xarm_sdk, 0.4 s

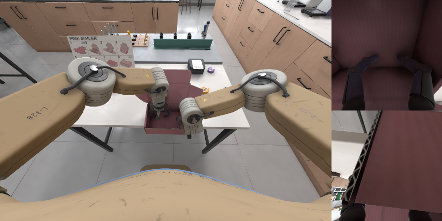R 420 -117 27, 60 -7 -80, 2 100 -8, 21, tips 0 -18 144, 0 19 144. L 439 34 17, 9 0 -100, 1 100 0, 43, tips 0 32 145, 0 -28 145. Base. Head 0 56. Camera 90 0 594, 56 0 -83, 0 -100 0
right.set_servo_cartesian([419.8, -117.2, 26.6, -174.4, 36.8, -177.6])
right.set_gripper_position(140)
right.move_thumb(0.0, -18.1, 144.3)
right.move_index(0.0, 19.3, 144.4)
left.set_servo_cartesian([438.9, 34.3, 17.4, 179.8, 4.9, 179.4])
left.set_gripper_position(292)
left.move_thumb(0.0, 32.3, 144.8)
left.move_index(0.0, -27.6, 144.9)
base.move(0.0, 0.0, 0.0)
head.move(0.1, 55.9)

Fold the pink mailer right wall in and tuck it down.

right.set_servo_cartesian([418.3, -117.3, 23.3, -173.8, 36.5, -177.4])
right.set_gripper_position(0)
right.move_thumb(0.0, 2.3, 135.8)
right.move_index(0.0, -12.8, 130.5)
left.set_servo_cartesian([438.3, 35.8, 12.2, 180.1, 4.8, 179.5])
left.set_gripper_position(566)
left.move_thumb(0.0, 52.4, 145.8)
left.move_index(0.0, -48.6, 146.6)
base.move(0.0, 0.1, 0.0)
